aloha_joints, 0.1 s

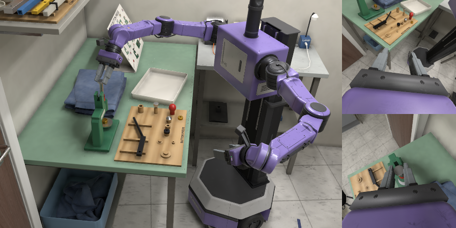R joints 99 19 94 55 79 64 -23, 747 -50 265, 55 46 -70, 65 -76 2, 27. L joints 75 83 110 66 100 127 -141, 461 480 205, 8 -85 -52, -100 -7 -5, 57. Torso joints 686. Base. Camera 1045 1252 1027, -35 -74 -58, -91 42 3
[1.301, 1.446, 1.924, 1.155, 1.738, 2.223, -2.468, 0.61, 1.727, 0.339, 1.642, 0.958, 1.374, 1.119, -0.405, 0.28, 0.686, 0.000, 0.000, 0.000]

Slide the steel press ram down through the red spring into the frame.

[1.302, 1.443, 1.923, 1.152, 1.737, 2.225, -2.469, 0.61, 1.721, 0.328, 1.646, 0.935, 1.384, 1.123, -0.422, 0.01, 0.686, 0.000, 0.000, 0.000]
